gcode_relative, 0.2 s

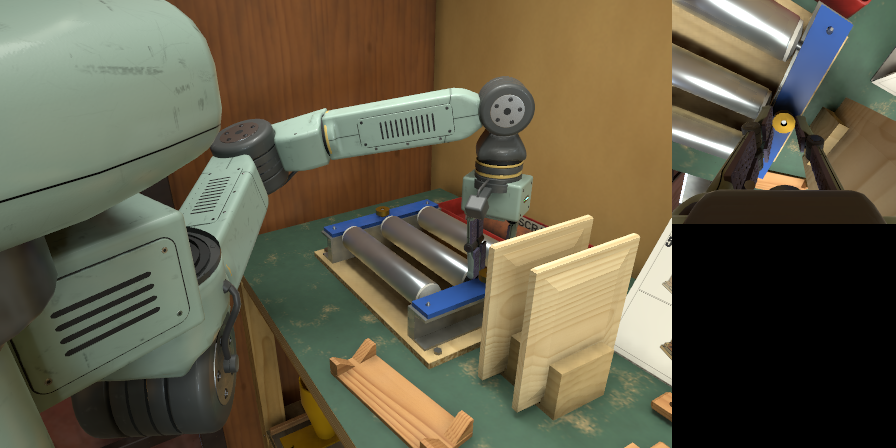R 717 -66 94, 0 0 -100, 9 -100 0, 28. Base. Camera 104 -343 477, 65 64 -42, 68 -73 -6

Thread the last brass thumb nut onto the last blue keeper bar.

G91 G1 X0.0 Y-0.2 Z-0.3 A0.0 B0.0 C-24.6 S0.9
